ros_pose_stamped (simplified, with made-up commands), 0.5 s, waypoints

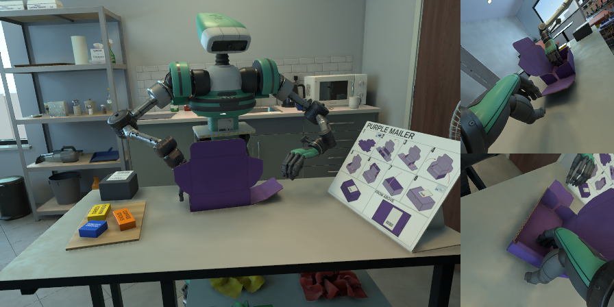R 405 -223 22, -2 -11 -99, 10 99 -11, 73, tips 15 2 124, 21 91 126, 4 90 125, -13 92 122, -28 93 108. L 439 141 73, 14 -49 -86, -24 83 -51, 24, tips 15 -27 124, 21 -66 125, 4 -67 125, -12 -67 121, -28 -69 109. Base. Camera 1439 -339 456, -94 24 -25, 26 97 -5
right_pose: {position: {x: 0.4045, y: -0.2233, z: 0.0223}, orientation: {x: -0.048, y: -0.997, z: 0.055, w: 0.006}}
right_gripper: {position: 0.0731}
right_thumb: {thumb_x: 0.0146, thumb_y: 0.0023, thumb_z: 0.1239}
right_index: {index_x: 0.0207, index_y: 0.0907, index_z: 0.1260}
right_middle: {middle_x: 0.0039, middle_y: 0.0901, middle_z: 0.1253}
right_ring: {ring_x: -0.0126, ring_y: 0.0918, ring_z: 0.1216}
right_little: {little_x: -0.0276, little_y: 0.0932, little_z: 0.1078}
left_pose: {position: {x: 0.4392, y: 0.1411, z: 0.0734}, orientation: {x: -0.137, y: 0.955, z: -0.260, w: 0.038}}
left_gripper: {position: 0.0240}
left_thumb: {thumb_x: 0.0150, thumb_y: -0.0274, thumb_z: 0.1243}
left_index: {index_x: 0.0208, index_y: -0.0660, index_z: 0.1253}
left_middle: {middle_x: 0.0040, middle_y: -0.0667, middle_z: 0.1250}
left_ring: {ring_x: -0.0124, ring_y: -0.0673, ring_z: 0.1211}
left_little: {little_x: -0.0277, little_y: -0.0692, little_z: 0.1091}
base: {forward: 0.0000, left: 0.0000, turn_left: 0.000}

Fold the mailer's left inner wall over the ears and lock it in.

right_pose: {position: {x: 0.4043, y: -0.2247, z: 0.0121}, orientation: {x: -0.050, y: -0.996, z: 0.069, w: 0.009}}
right_gripper: {position: 0.0793}
right_thumb: {thumb_x: 0.0146, thumb_y: 0.0022, thumb_z: 0.1239}
right_index: {index_x: 0.0202, index_y: 0.0951, index_z: 0.1245}
right_middle: {middle_x: 0.0030, middle_y: 0.0971, middle_z: 0.1254}
right_ring: {ring_x: -0.0125, ring_y: 0.0920, ring_z: 0.1216}
right_little: {little_x: -0.0276, little_y: 0.0928, little_z: 0.1080}
left_pose: {position: {x: 0.4377, y: 0.1151, z: 0.0291}, orientation: {x: -0.107, y: 0.941, z: -0.319, w: 0.034}}
left_gripper: {position: 0.0222}
left_thumb: {thumb_x: 0.0150, thumb_y: -0.0283, thumb_z: 0.1243}
left_index: {index_x: 0.0208, index_y: -0.0650, index_z: 0.1253}
left_middle: {middle_x: 0.0040, middle_y: -0.0658, middle_z: 0.1250}
left_ring: {ring_x: -0.0125, ring_y: -0.0663, ring_z: 0.1211}
left_little: {little_x: -0.0277, little_y: -0.0682, little_z: 0.1091}
base: {forward: -0.0001, left: 0.0000, turn_left: 0.000}
